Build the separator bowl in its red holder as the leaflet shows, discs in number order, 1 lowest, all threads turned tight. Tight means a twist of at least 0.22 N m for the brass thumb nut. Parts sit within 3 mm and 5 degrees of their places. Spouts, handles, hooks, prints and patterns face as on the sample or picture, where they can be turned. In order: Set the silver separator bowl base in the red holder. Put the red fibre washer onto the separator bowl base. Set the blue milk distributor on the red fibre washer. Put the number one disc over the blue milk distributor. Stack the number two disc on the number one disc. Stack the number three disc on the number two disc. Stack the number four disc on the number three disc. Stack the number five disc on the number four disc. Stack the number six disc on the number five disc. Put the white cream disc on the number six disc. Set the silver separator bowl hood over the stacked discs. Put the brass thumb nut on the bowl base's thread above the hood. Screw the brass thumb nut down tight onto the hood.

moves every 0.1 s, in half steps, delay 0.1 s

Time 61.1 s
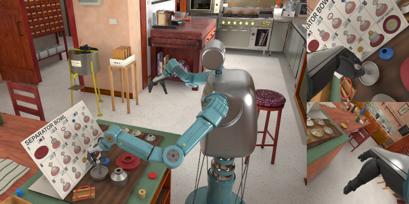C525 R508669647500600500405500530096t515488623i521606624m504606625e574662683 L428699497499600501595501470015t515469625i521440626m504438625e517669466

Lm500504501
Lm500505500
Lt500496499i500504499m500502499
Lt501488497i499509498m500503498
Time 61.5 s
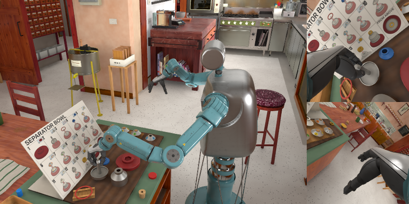C525 R508670647500600500405500530096t515488623i521606624m504606625e574662683 L428699497499600501595501470014t515471625i521441626m504442626e517669467

Lt502481495i499512496m500504497
Lt501485495i499510496
Lt501485495i499510496m500505497
Lm500505498
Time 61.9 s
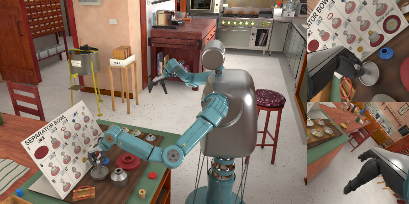C525 R508670647500600500405500530096t515488623i521606624m504606625e574662683 L428699497500600501595501470010t515468624i521443625m504442625e517669467

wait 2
L502480501
L506460505
L525446517500500500500t502484495i500511496
L549448531t502482494i500512495m501506497
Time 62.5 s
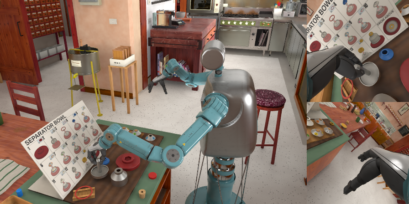C525 R508670647500600500405500530096t515488623i521606624m504606625e574662683 L429695497500600501595501470010t515468624i521443625m504442625e517668466

L567462545t502480494i499514495m501507497
L573478550t502479493
L579492553
L579496553i499514494
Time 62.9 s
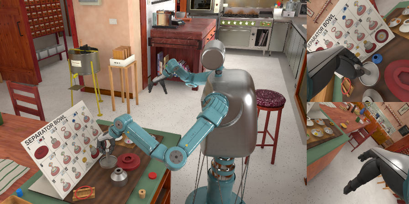C525 R508670647500600500405500530096t515488623i521606624m504606625e574662683 L442687506499600500595501470010t515468624i521443626m504442625e520668462

L576500549
L571502547
L554506536
L535508524
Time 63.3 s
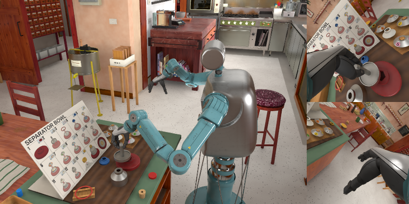C525 R508670647500600500405500530096t515488623i521606624m504606625e574662683 L459688518499600500595501470010t514468624i521443625m504442625e525672461

L517506511
hold
L502498501
hold
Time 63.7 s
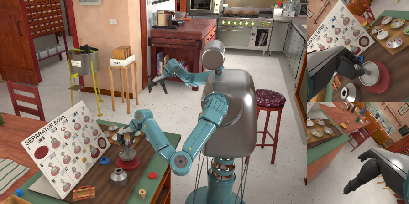C525 R508670647500600500405500530096t515488623i521606624m504606625e574662683 L462689520500600501595500470010t514468624i521443625m504442625e526673461

hold
hold
hold
L501502503499500502500
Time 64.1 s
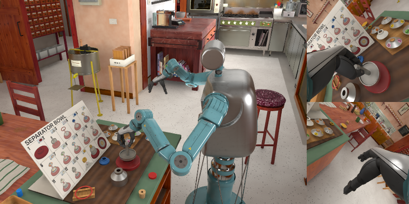C525 R508670647500600500405500530096t515488623i521606624m504606625e574662683 L463689520500600501595500470010t514468624i521443625m504442625e526673461

L503506504500500504500
L504508502
L500506500
L498508499
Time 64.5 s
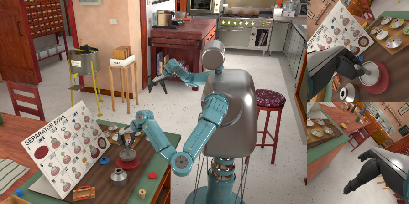C525 R508670647500600500405500530096t515488623i521606624m504606625e574662683 L463690520498600501595502470010t514468624i521443625m504442625e527674460

L500508500
hold
hold
hold
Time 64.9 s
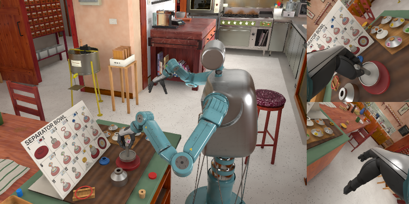C525 R508669647500600500405500530096t515488623i521606624m504606625e574662683 L463691520498600501595502470010t514468624i521443625m504442625e527674460

L500504500500504500500
L500502500500514500500
L500502500498520499500
L500502500500520500500
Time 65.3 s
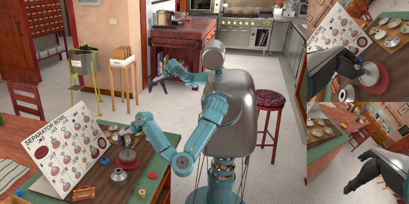C525 R508670647500600500405500530096t515488623i521606624m504606625e574662683 L463691520498600501593502463010t515468624i520443625m504442625e528674460

L500500500500520500500
L501500498500520500500
L498500499500520500500
L500500500500520500500
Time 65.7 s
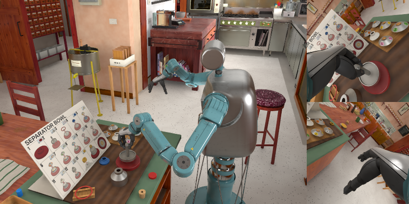C525 R508670647500600500405500530096t515488623i521606624m504606625e574663683 L463691520498600501587502450010t515468624i520443625m504442625e528672458

L500500500500522500500
L500500500500522500500
L500500500500516500500
hold
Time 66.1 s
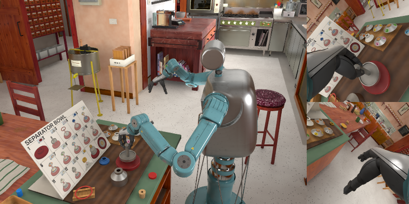C525 R508670647500600500405500530096t515488623i521606624m504606625e574662683 L463692520498600501578502437010t515468624i520443625m504442625e528671456

hold
hold
L500504500
L500508500
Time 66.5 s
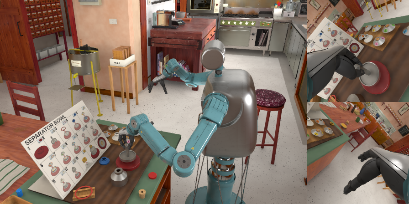C525 R508670647500600500405500530096t515488623i521606624m504606625e574662683 L463692520498600501577502436010t514468624i521443625m504442625e528671456

L500510500
L500498500
hold
hold
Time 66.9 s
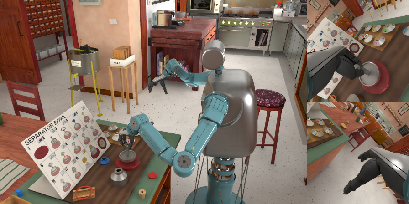C525 R508670647500600500405500530096t515488623i521606624m504606625e574663683 L463692520498600501577502436010t514468624i520443625m504442625e528671456

L500498500
hold
hold
L500500500
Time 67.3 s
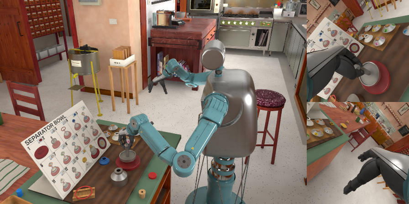C525 R508670647500600500405500530096t515488623i521606624m504606625e574662683 L463692520498600501577502436010t514468624i520443625m504442625e528671456

L500504500
L500508500
L500512500
L500498500
hold
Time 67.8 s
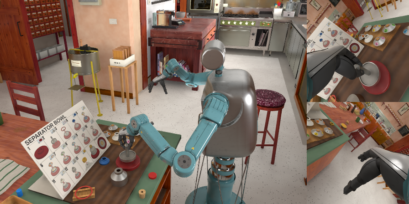C525 R508669647500600500405500530096t515488623i521606624m504606625e574663683 L463692520498600501577502436010t513468624i520444625m504442625e528671456

hold
hold
hold
Lt505479493m500507498
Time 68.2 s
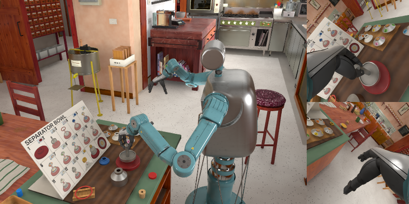C525 R508670647500600500405500530096t515488623i521606624m504606625e574662683 L463692520498600501577502436010t514468624i521443625m504442625e528671456

L500500500
L500504500
L500508500
L500498500
hold
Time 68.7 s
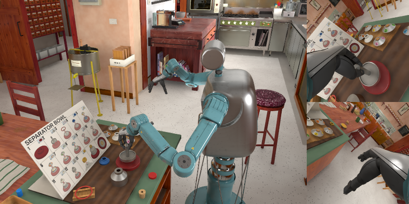C525 R508669647500600500405500530096t515488623i521606624m504606625e574662683 L463692520498600501577502436010t514468624i520444625m503442626e528671456

hold
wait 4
L500502500
L500506500
L500510500
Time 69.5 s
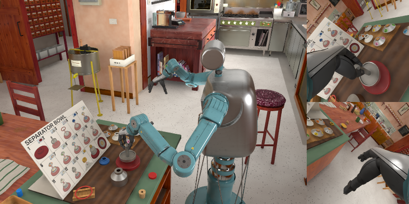C525 R508669647500600500405500530096t515488623i521606624m504606625e574662683 L463692520498600501577502436010t514468624i521443625m503442626e528671456

L500498500
hold
hold
hold
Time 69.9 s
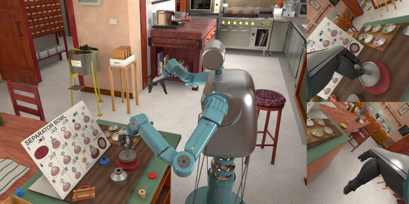C525 R508670647500600500405500530096t515488623i521606624m504606625e574663683 L463692520498600501577502436010t515468624i521443625m503442626e528670456

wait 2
L500500500
L500504500
L500508500
L500510500
L500498500
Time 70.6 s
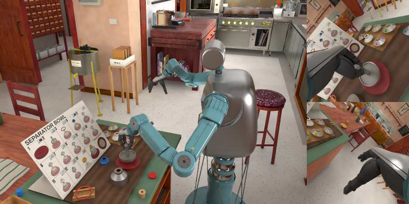C525 R508669647500600500405500530096t515488623i521606624m504606625e574662683 L463692520498600501577502436010t514468624i521443625m503442626e528671456

hold
hold
hold
hold
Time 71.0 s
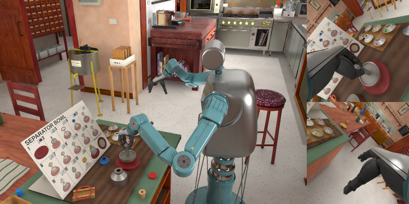C525 R508670647500600500405500530096t515488623i521606624m504606625e574663683 L463692520498600501577502436010t515468624i521443625m503442626e528670456

hold
L500502500
L500504500
L501508498
L500512500
L500498500
hold
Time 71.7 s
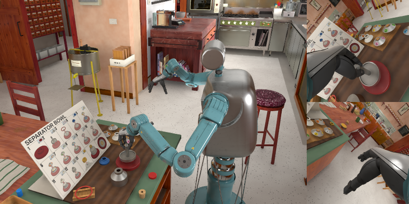C525 R508669647500600500405500530096t515488623i521606624m504606625e574662683 L463692520498600501577503436010t514468624i520443625m503442626e528671456

hold
hold
hold
hold
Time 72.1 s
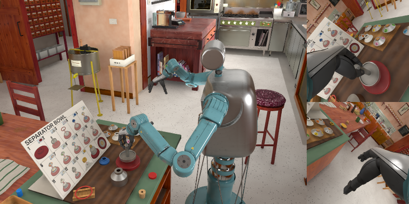C525 R508670647500600500405500530096t515488623i521606624m504606625e574663683 L463692520498600501577502436010t515468624i521443625m503442626e528670456

L500500500500502500500t503480493m501507496
L500500500500510500500
L500500500500518500500
L500500500500520500500
L500500500500520500500
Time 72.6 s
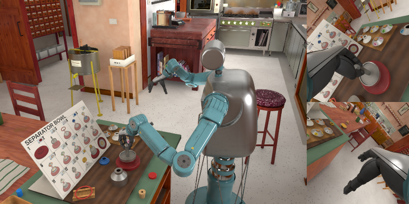C525 R508670647500600500405500530096t515488623i521606624m504606625e574662683 L463692520498600501572502431010t515468624i521443625m504443626e528670456

L500500500500520500500
L500500500502520501500
L500500500500520500500
L500500500500522500500
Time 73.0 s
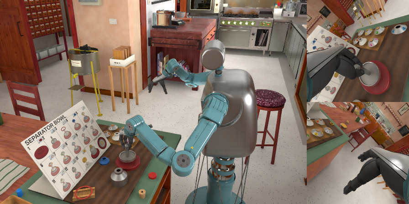C525 R508670647500600500405500530096t515488623i521606624m504606625e574662683 L463692520498600502560502420010t515468624i521443625m504442626e527669456

L500502500500522500500
L500502500500518500500
hold
Lt500479493i500515494m500505498
